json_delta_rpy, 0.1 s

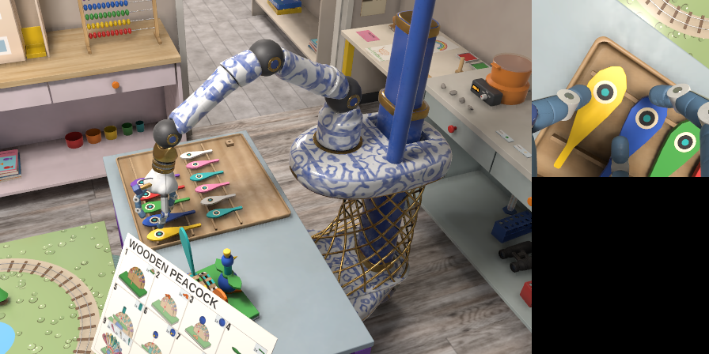R 683 141 68, 24 12 -96, 8 -99 -10, 59, tips 0 -38 146, 32 19 147, -32 18 146. Base. Camera 835 1339 1140, -29 -73 -62, -94 35 2

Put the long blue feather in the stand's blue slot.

{"arm": {"position": {"x": -2.6, "y": -13.7, "z": -4.2}, "rotation": {"roll": -1.6, "pitch": 3.5, "yaw": -0.6}}}
